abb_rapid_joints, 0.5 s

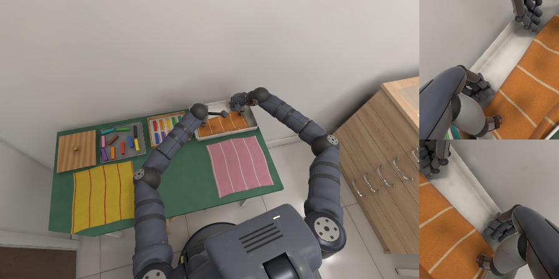R joints 78 40 -77 74 -109 59 -165, 686 -232 30, -5 -2 -100, 94 33 -5, 34, tips 15 23 125, 21 71 125, 4 72 125, -13 72 122, -27 74 109. L joints 73 3 -68 62 46 -73 37, 667 -56 30, -7 2 -100, -95 31 7, 34, tips 15 -22 124, 21 -71 125, 4 -71 125, -13 -72 122, -27 -74 109. Torso joints 534. Base. Camera 110 106 924, 45 -16 -88, -28 -96 3
T_ROB_R: MoveAbsJ [77.7,40.4,-76.9,73.6,-108.8,59.2,-165.2], vmax, fine, tool0;
T_ROB_R: g_MoveTo 33.8;
T_ROB_R: Set_thumb [15.0,22.5,124.6];
T_ROB_R: Set_index [21.1,71.2,125.5];
T_ROB_R: Set_middle [3.7,71.6,125.1];
T_ROB_R: Set_ring [-12.7,72.2,122.0];
T_ROB_R: Set_little [-27.3,74.1,109.2];
T_ROB_L: MoveAbsJ [73.4,2.9,-67.9,62.0,45.9,-72.8,36.8], vmax, fine, tool0;
T_ROB_L: g_MoveTo 34.1;
T_ROB_L: Set_thumb [14.8,-22.2,124.3];
T_ROB_L: Set_index [20.9,-71.2,125.5];
T_ROB_L: Set_middle [3.9,-71.4,125.1];
T_ROB_L: Set_ring [-12.7,-71.7,121.6];
T_ROB_L: Set_little [-27.2,-74.0,109.3];
Set_torso [533.9];
Set_base [0.0,0.0,0.0];

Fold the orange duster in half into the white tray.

T_ROB_R: MoveAbsJ [76.4,40.0,-77.3,72.6,-109.2,57.7,-165.5], vmax, fine, tool0;
T_ROB_R: g_MoveTo 33.6;
T_ROB_R: Set_thumb [15.2,22.5,124.6];
T_ROB_R: Set_index [21.1,70.7,126.1];
T_ROB_R: Set_middle [3.7,71.3,125.8];
T_ROB_R: Set_ring [-12.6,72.4,122.0];
T_ROB_R: Set_little [-27.6,73.6,109.1];
T_ROB_L: MoveAbsJ [72.2,2.6,-68.3,60.8,45.2,-71.3,36.5], vmax, fine, tool0;
T_ROB_L: Set_thumb [14.9,-22.2,124.3];
T_ROB_L: Set_index [20.9,-71.3,125.5];
T_ROB_L: Set_middle [3.9,-71.2,125.2];
T_ROB_L: Set_ring [-12.6,-71.7,122.0];
T_ROB_L: Set_little [-27.1,-74.2,109.3];
